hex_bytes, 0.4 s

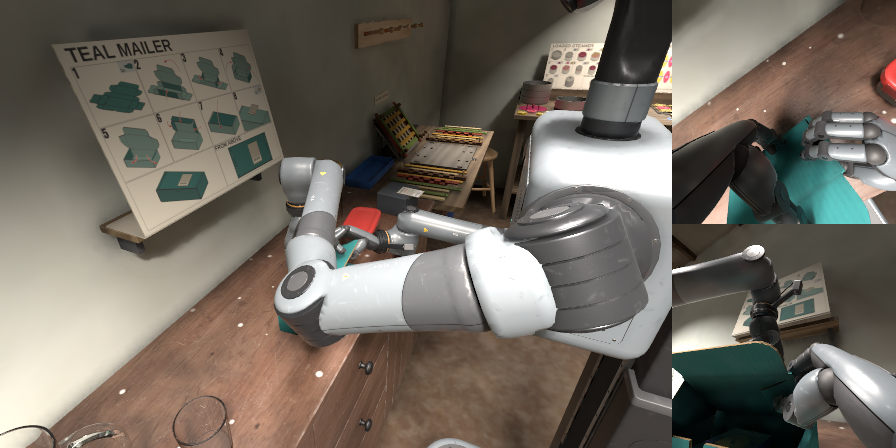R -33 530 767, -74 37 -56, -60 -74 30, 1, tips 17 40 122, 24 57 123, 6 59 124, -14 61 121. L -52 507 726, 57 79 -21, 75 -61 -26, 96, tips 17 12 122, 29 -104 124, 6 -101 123, -18 -103 121. Base. Camera 626, -2 49 87, 100 4 0

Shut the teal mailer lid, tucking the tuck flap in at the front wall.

800800800800800800FF38008008008008008008008008008008008008028247FF7F87FD7FC0097FC8097FE7FE7F07F78007928018047CF801800800800
